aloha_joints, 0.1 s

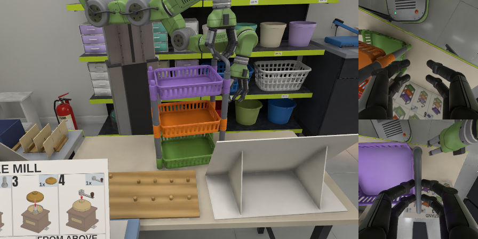R joints -47 29 50 38 114 152 86, 467 205 403, 7 1 -100, 24 97 3, 8, tips 18 -12 145, 18 12 145, -18 12 146, -18 -12 146. L joints 32 -26 53 75 148 131 14, 398 320 186, 10 -25 -96, 1 97 -25, 33, tips 18 25 147, 18 -25 146, -18 -25 147, -18 25 147. Torso joints 829. Base. Camera 1162 -244 613, -80 33 -50, 39 92 -3
[0.563, -0.448, 0.924, 1.301, 2.589, 2.279, 0.248, 0.27, 0.018, 0.025, 0.147, 0.018, -0.025, 0.146, -0.018, -0.025, 0.147, -0.018, 0.025, 0.147, -0.827, 0.509, 0.879, 0.668, 1.982, 2.651, 1.506, 0.06, 0.018, -0.012, 0.145, 0.018, 0.012, 0.145, -0.018, 0.012, 0.146, -0.018, -0.012, 0.146, 0.829, 0.000, 0.000, 0.000]

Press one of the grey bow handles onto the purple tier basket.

[0.563, -0.449, 0.924, 1.302, 2.589, 2.278, 0.249, 0.27, 0.018, 0.025, 0.147, 0.018, -0.025, 0.146, -0.018, -0.025, 0.147, -0.018, 0.025, 0.147, -0.826, 0.505, 0.875, 0.674, 1.986, 2.647, 1.508, 0.07, 0.018, -0.013, 0.146, 0.018, 0.013, 0.145, -0.018, 0.013, 0.145, -0.018, -0.013, 0.145, 0.829, 0.000, 0.000, 0.000]
